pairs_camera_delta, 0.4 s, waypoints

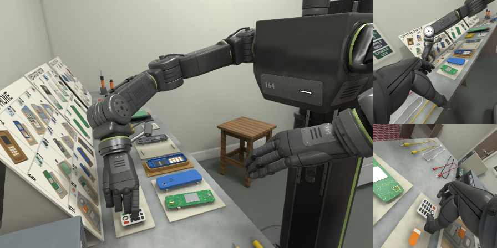R -109 172 491, 3 94 34, 36 31 -88, 31, tips 13 9 91, 13 69 92, 5 37 62, -8 33 56, -17 33 50. L 158 78 412, -10 72 68, 97 21 -8, 81, tips 13 10 103, 18 -89 104, 3 -90 105, -11 -90 102, -24 -88 86. Base. Camera 353, -3 -94 -34

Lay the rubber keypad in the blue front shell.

R: position x=-2 y=+21 z=+11 rotation rx=-0.3 ry=+0.2 rz=-0.3 grip=+1 thumb thumb_x=+0 thumb_y=+0 thumb_z=+0 index index_x=+0 index_y=+0 index_z=+0 middle middle_x=+0 middle_y=+0 middle_z=+0 ring ring_x=+0 ring_y=+0 ring_z=+0 little little_x=+0 little_y=+0 little_z=+0 | L: position x=+0 y=+0 z=+0 | base forward=+0 left=+0 turn_left=+0.0
